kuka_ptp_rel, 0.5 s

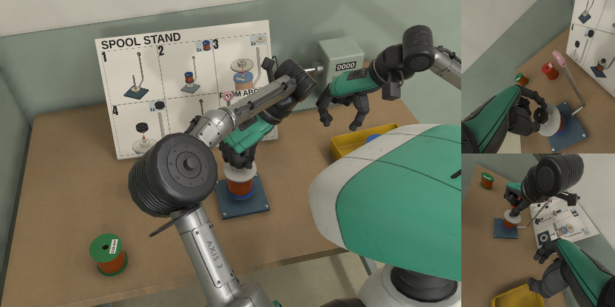R joints 96 56 -44 118 88 -90 18, 500 -148 179, 0 0 -100, 76 65 0, 37, tips 15 21 124, 24 73 125, 6 73 126, -10 40 66, -22 39 60. L joints 146 11 -115 87 106 -109 143, 538 71 130, 1 1 -100, -17 -99 -1, 6, tips -2 -32 124, 32 -62 126, 6 -44 69, -10 -41 62, -22 -40 56. Torso joints 106. Base. Camera -39 310 795, 65 -25 -72, -40 -91 -5

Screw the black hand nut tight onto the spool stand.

L: GRIP(20.3)
L: SET_thumb({thumb_x 21.1, thumb_y 9.3, thumb_z 0.3})
L: SET_index({index_x -19.3, index_y -9.1, index_z 0.3})
